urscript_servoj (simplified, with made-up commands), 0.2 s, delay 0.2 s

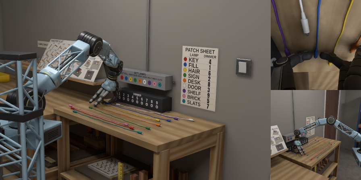R joints 16 56 24 64 -7 61 -153, 923 10 5, 4 24 -97, -90 43 7, 21, tips 0 -23 157, 30 125 156, 0 21 160, -30 122 159. Torso joints 409. Base. Camera -1297 -1089 573, 91 37 -19, 38 -93 1
servoj([0.2735, 0.9723, 0.4156, 1.1208, -0.1148, 1.0656, -2.6727])
rq_move(220)
set_thumb([0.000, -0.023, 0.157])
set_index([0.030, 0.125, 0.156])
set_middle([0.000, 0.021, 0.160])
set_ring([-0.030, 0.122, 0.159])
set_torso([0.409])
set_base([0.000, 0.000, 0.0000])

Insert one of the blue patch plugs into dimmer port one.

servoj([0.2804, 0.9725, 0.4180, 1.1341, -0.1123, 1.0600, -2.6774])
rq_move(215)
set_thumb([0.000, -0.026, 0.161])
set_index([0.030, 0.124, 0.158])
set_middle([0.000, 0.022, 0.160])
set_ring([-0.030, 0.125, 0.156])
set_base([0.000, 0.000, 0.0004])
